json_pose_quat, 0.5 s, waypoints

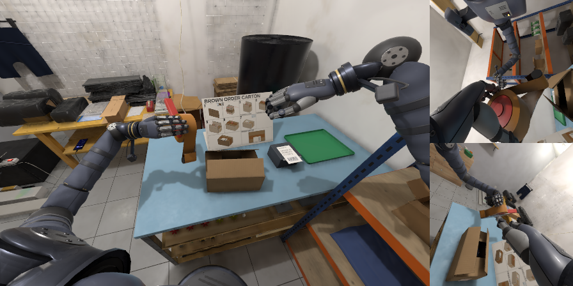R 528 -64 1154, 8 18 -98, 1 98 18, 0, tips 64 95 80, 23 80 105, 4 84 111, -13 79 106, -32 69 91. L 498 277 1067, 70 -67 -23, 49 69 -53, 96, tips 16 12 123, 21 -103 125, 4 -104 126, -12 -101 122, -27 -98 106. Base. Head 17 43. Camera 130 25 1398, 70 22 -68, 30 -96 0
{"right": {"position": [0.528, -0.064, 1.154], "rotation": [0.039, 0.009, 0.995, 0.091], "gripper": 0.000, "thumb": [0.064, 0.095, 0.080], "index": [0.023, 0.080, 0.105], "middle": [0.004, 0.084, 0.111], "ring": [-0.013, 0.079, 0.106], "little": [-0.032, 0.069, 0.091]}, "left": {"position": [0.498, 0.277, 1.067], "rotation": [0.487, 0.073, 0.780, -0.387], "gripper": 0.096, "thumb": [0.016, 0.012, 0.123], "index": [0.021, -0.103, 0.125], "middle": [0.004, -0.104, 0.126], "ring": [-0.012, -0.101, 0.122], "little": [-0.027, -0.098, 0.106]}, "base": [0.000, 0.000, 0.000], "head": [0.300, 0.749]}

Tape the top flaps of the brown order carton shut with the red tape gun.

{"right": {"position": [0.539, -0.027, 1.189], "rotation": [0.106, -0.111, 0.980, 0.126], "thumb": [0.064, 0.095, 0.079], "index": [0.023, 0.081, 0.105], "little": [-0.032, 0.070, 0.092]}, "left": {"position": [0.466, 0.224, 1.100], "rotation": [0.501, 0.234, 0.708, -0.440], "gripper": 0.086, "thumb": [0.010, -0.025, 0.125], "index": [0.019, -0.073, 0.128], "middle": [0.005, -0.087, 0.126], "ring": [-0.011, -0.093, 0.123]}, "head": [0.298, 0.749]}
